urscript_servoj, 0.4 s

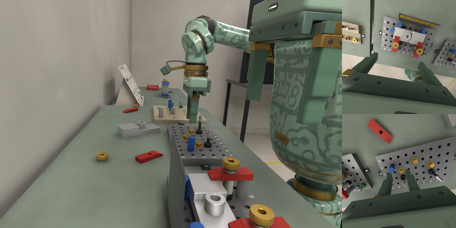R joints 111 12 -108 96 127 -88 107, 451 -6 102, 0 0 -100, -1 -100 0, 36. L joints 118 69 -93 113 148 -127 90, 420 344 224, -1 -1 -100, 0 -100 1, 110. Torso joints 311. Base. Camera 582 597 269, -11 -96 -25, -99 10 6
servoj([1.9381, 0.2013, -1.8816, 1.6699, 2.2209, -1.5347, 1.8620]) # right
rq_move(172) # right
servoj([2.0586, 1.2085, -1.6217, 1.9746, 2.5842, -2.2106, 1.5679]) # left
rq_move(0) # left
set_torso([0.311])
set_base([0.000, 0.000, 0.0000])

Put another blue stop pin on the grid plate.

servoj([1.9616, 0.5412, -1.9210, 1.8799, 2.1715, -1.5520, 1.7444]) # right
servoj([2.0593, 1.2084, -1.6219, 1.9752, 2.5845, -2.2113, 1.5691]) # left
set_base([0.000, 0.000, -0.0001])
